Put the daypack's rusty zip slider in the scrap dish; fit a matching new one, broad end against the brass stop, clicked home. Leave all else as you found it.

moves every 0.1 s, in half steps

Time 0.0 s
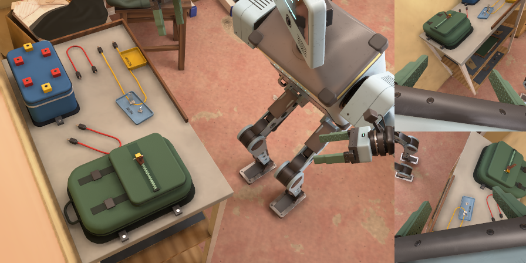C555 R494712491521586453460464416110e515691582 L591729400414549515539543582110e688758375

hold
B502502497
B506508490
B512517481
B518524473
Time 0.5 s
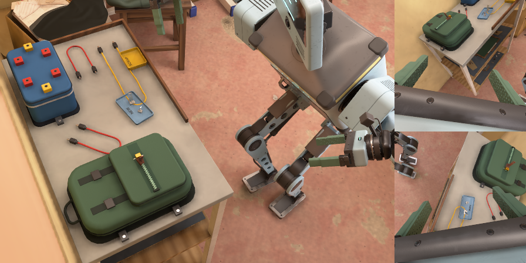C555 R493712491519585452456463418110e517691581 L587728396415549518542543580110e684758369

B522528468
B523530465
B522529465
B520526469
B516520476
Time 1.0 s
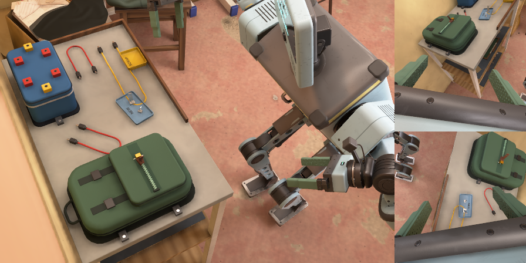C555 R492712487513586450447464424110e527691574 L573729382418549528551542575110e666757343

B510513484
hold
hold
hold
hold
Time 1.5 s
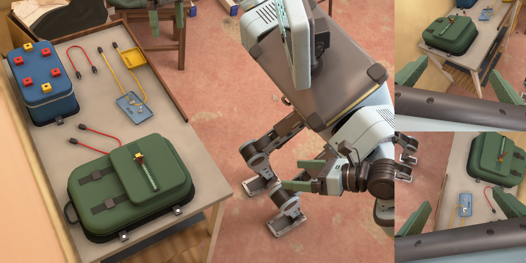C555 R492712488512585450445464425110e529691573 L570728381418549530553543574110e662758338

hold
hold
hold
R501518514492504501460 L480506495506506504460
R500538530484508501460 L459512485512512507460
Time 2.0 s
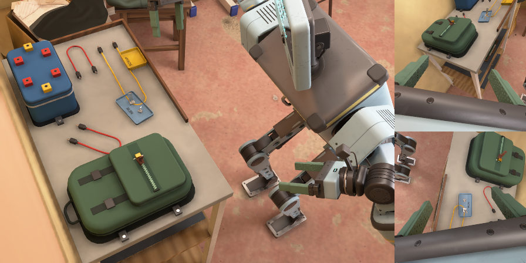C555 R492715489511584446444460427099e529693575 L568730380418547534554541573100e661759338

R497550540480510503460 L437518482515518509460
R495554544478510505472 L421520483517522509471e462524494
R497562546476512504500 L411524484520522507500e424540491
R497568548474512504500 L406522490520520505500e400550496
R495564542478510507500 L412520500516516503500e404540500
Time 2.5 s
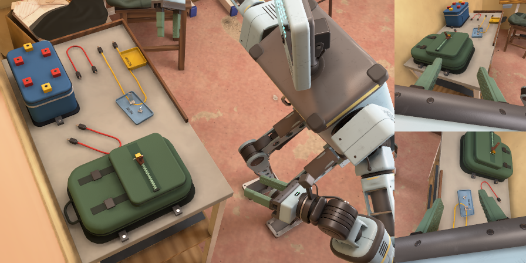C555 R491731501501569428440443444063e531724595 L545735376425534556566533568064e645768337

R494554534482508507500 L426518505512512499500
R496552528482506505500e487672489 L431518506510512497500
R492558528482508505500e492678469 L425516513508512495500
R486568527480510505500e514666463 L415518521507510492500
R481576517480510503500 L408518528505510488500
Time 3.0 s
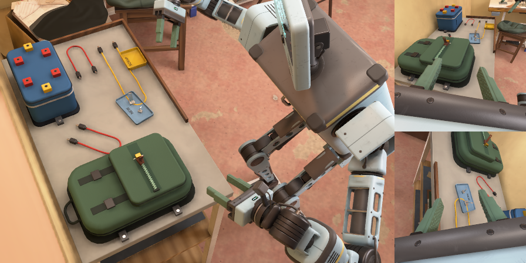C555 R488747509491555417439431461063e530771592 L524740380434533567575524562064e621773339

R476578500482510499500 L406516534503510486500
R466566468489508491500 L405518540499508484500
R458548433493506484500 L409516544497508484500
R461522419499504480500 L419512545495506484500
R469504422503502478500e439444486 L429512542493504484500
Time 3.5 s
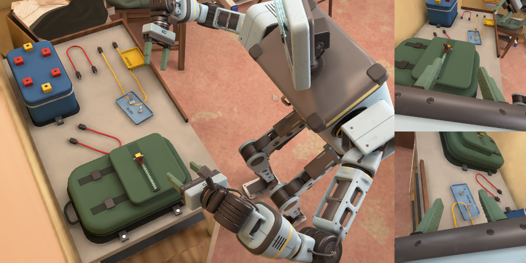C555 R479760495493550413429436469063e530780587 L500744392445544571582513555064e594767347

R473494426505500480500 L437508540493504486500
R476490432507500482500e436454466 L443508538493504486500
R478486440507500482500e441472454 L448508537493502486500
R480484441505500482500 L450506537493502488500
R479480426507498478500 L443506542489504485500
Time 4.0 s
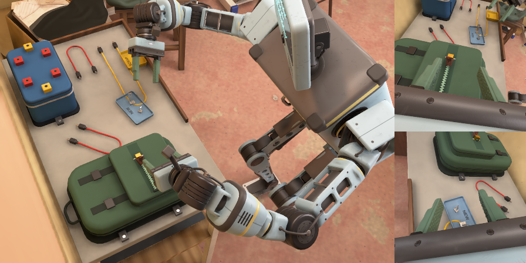C555 R473757477503555417420452465063e513771575 L485747402455556570586506551064e577757358

R474476412512498475500 L439508548487504483500
R472472404514496473500 L443506546487504483500
R474468404514496473500 L453506539489504487500
R476466404516496475500 L474502524492502494500
R478466406516496475500 L491500509
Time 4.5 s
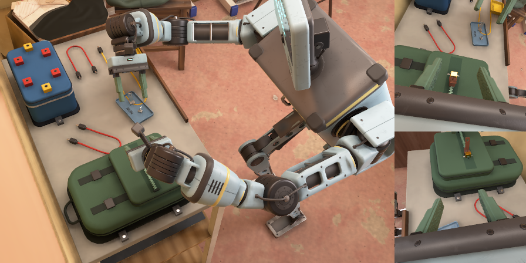C555 R466749451521563426412479457063e495763543 L473748412464567565588500548064e563743374

R480466411516496477500
R481470423513496479500 L500500498
R484474437511496483500
R485478447511496487500
R490486465507498490500
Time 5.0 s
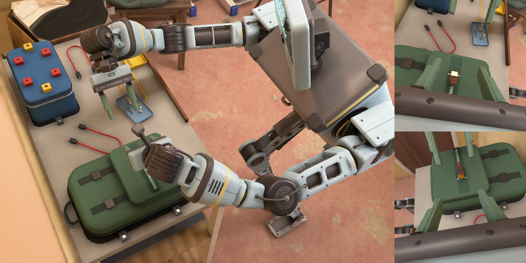C555 R462741433536567435413499451063e492745514 L473748412464567565588501548064e563743374

hold
hold
hold
L494520506500500498470
L487542511
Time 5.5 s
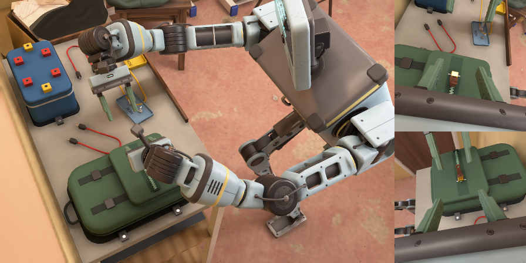C555 R462741433536567435412500452063e493743512 L472751412464567565588500548051e563744374

L485556513
L489554509
L496546504
L500536500
L500522500
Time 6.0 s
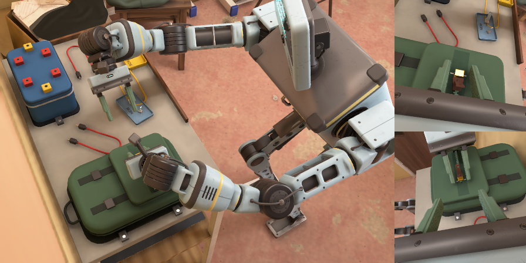C555 R461741433536567435412500452063e493743512 L471763414464567565588500548034e563751375

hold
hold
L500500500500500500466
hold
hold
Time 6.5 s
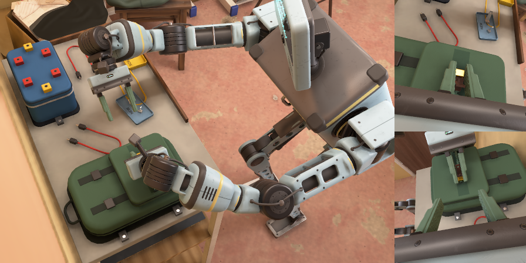C555 R461741433536567435412500452063e493743512 L471763414464567565588500548015e563752375

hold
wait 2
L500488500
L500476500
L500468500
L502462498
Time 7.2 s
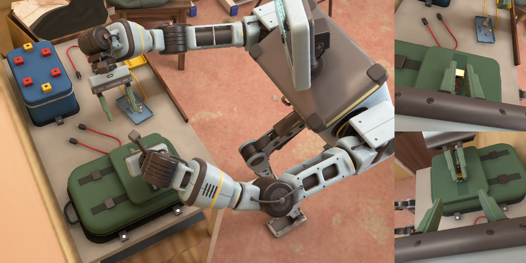C555 R461741433536567435412500452063e493743512 L471758414464567565588500548015e562749375

L507448490
R502500496500500500488 L517438481
R509506485 L541458457
R518512467 L562490436
R528520446 L566528436502500500500
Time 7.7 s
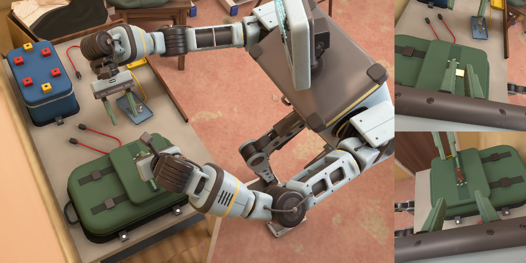C555 R464743428536567435412500452051e493745511 L481749404464567565587500549015e568746367

R532524434 L559550454
R535528430 L546552471
R534528432 L533542484
R530522444 L518524493e515526491
R521514459
